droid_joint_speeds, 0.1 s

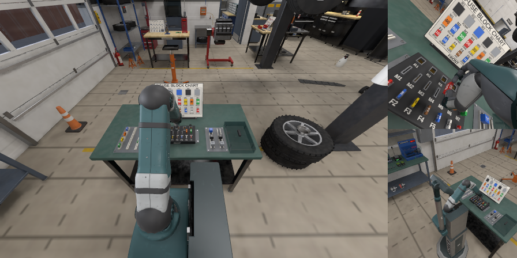R joints 91 39 105 -2 0, 64 -594 113, 0 0 -100, -2 -100 0, 14, tips 18 26 107, 17 66 108, 7 45 63. Torso joints 745. Base. Head -90 47. Camera -59 93 817, 0 -69 -73, -100 0 0

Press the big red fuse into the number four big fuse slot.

[-0.02, 0.01, 0.00, -0.01, 0.01, 1.00, 0.000, 0.000, 0.000, 0.000, 0.000, 0.000, 0.000, 0.000, 0.000, 0.000, 0.000, 0.000, 0.00, 0.00, 0.00]
